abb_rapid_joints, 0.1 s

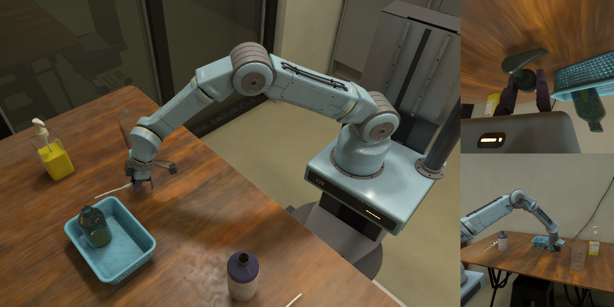R joints 37 57 -5 75 12 35 -41, 605 -423 52, 33 -12 -94, 39 92 2, 30. Torso joints 469. Base. Camera 902 240 863, -51 -48 -71, -69 73 0
MoveAbsJ [37.1,56.8,-4.7,75.4,12.1,34.8,-41.4], vmax, fine, tool0;
g_MoveTo 29.7;
Set_torso [468.7];
Set_base [0.0,0.0,0.0];

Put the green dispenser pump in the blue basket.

MoveAbsJ [32.3,55.5,-10.2,73.4,12.1,40.5,-32.6], vmax, fine, tool0;
g_MoveTo 24.3;
Set_base [0.0,0.1,0.0];
